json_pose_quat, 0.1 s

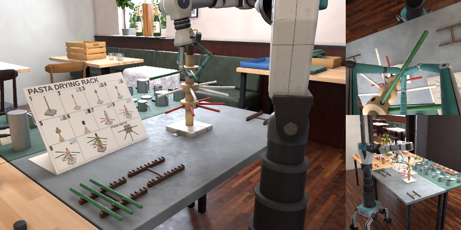R 320 -307 246, -19 -8 -98, 93 31 -20, 5, tips 0 -14 166, 4 4 167, -5 4 166. Base. Camera 81 817 470, 26 -92 -29, -96 -27 -1
{"arm": {"position": [0.320, -0.307, 0.246], "rotation": [0.052, -0.581, -0.808, 0.088], "gripper": 0.005, "thumb": [0.000, -0.014, 0.166], "index": [0.004, 0.004, 0.167], "middle": [-0.005, 0.004, 0.166]}, "base": [0.000, 0.000, 0.000]}

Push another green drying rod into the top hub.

{"arm": {"position": [0.322, -0.311, 0.246], "gripper": 0.000, "thumb": [0.000, -0.007, 0.162], "index": [-0.004, -0.002, 0.161], "middle": [0.003, -0.001, 0.161]}}
